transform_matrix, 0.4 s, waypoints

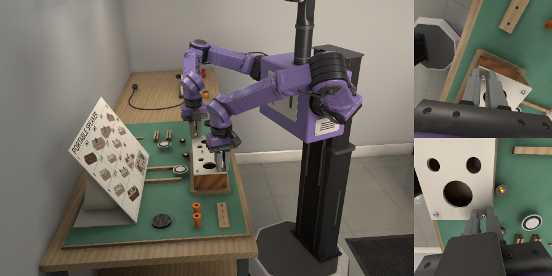R 439 -124 103, 0 0 -100, 99 -15 0, 15. L 446 142 103, 0 0 -100, 100 -10 0, 15. Base. Camera 871 1084 732, -33 -83 -45, -92 39 -4
right matrix: 0.145 0.989 0.003 0.439 0.989 -0.145 0.003 -0.124 0.003 0.002 -1.000 0.103; gripper: 0.015
left matrix: 0.099 0.995 -0.001 0.446 0.995 -0.099 -0.002 0.142 -0.003 -0.001 -1.000 0.103; gripper: 0.015
base: 0.000 0.000 0.000

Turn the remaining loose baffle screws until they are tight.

right matrix: -0.858 0.514 0.006 0.439 0.514 0.858 0.002 -0.124 -0.004 0.004 -1.000 0.103
left matrix: -0.882 0.470 -0.001 0.446 0.470 0.882 0.000 0.143 0.000 -0.001 -1.000 0.103
